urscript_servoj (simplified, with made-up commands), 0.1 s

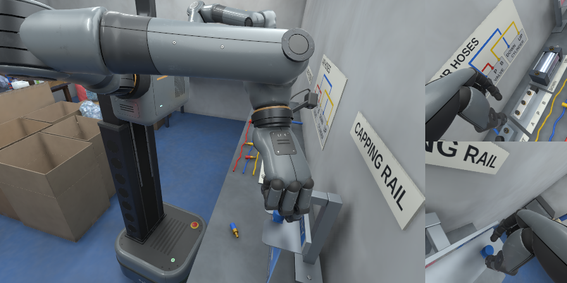R joints 106 86 -99 98 -106 86 -91, 571 -350 1075, -1 -1 -100, 54 -84 0, 15, tips 16 24 123, 25 67 125, 6 44 73, -13 41 64. L joints 59 134 -43 138 122 -48 12, 438 328 1141, -1 -1 -100, -95 30 1, 13, tips 17 -26 124, 25 -67 125, 6 -44 75, -13 -40 67. Torso joints 640. Base. Camera 564 -643 1358, -33 79 -51, 91 41 3
right: servoj([1.8535, 1.5041, -1.7333, 1.7133, -1.8440, 1.4939, -1.5943])
right: rq_move(216)
right: set_thumb([0.016, 0.024, 0.123])
right: set_index([0.025, 0.067, 0.125])
right: set_middle([0.006, 0.044, 0.073])
right: set_ring([-0.013, 0.041, 0.064])
left: servoj([1.0300, 2.3442, -0.7570, 2.4090, 2.1235, -0.8362, 0.2012])
left: rq_move(220)
left: set_thumb([0.017, -0.026, 0.124])
left: set_index([0.025, -0.067, 0.125])
left: set_middle([0.006, -0.044, 0.075])
left: set_ring([-0.013, -0.040, 0.067])
set_torso([0.640])
set_base([0.000, 0.000, 0.0000])

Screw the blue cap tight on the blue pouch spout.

right: servoj([1.8002, 1.6661, -1.6970, 1.7868, -1.7831, 1.1851, -2.0902])
right: set_thumb([0.017, 0.025, 0.123])
right: set_middle([0.006, 0.044, 0.074])
right: set_ring([-0.013, 0.041, 0.066])
left: servoj([1.0283, 2.3423, -0.7567, 2.4077, 2.1207, -0.8359, 0.2021])
left: set_ring([-0.013, -0.040, 0.066])
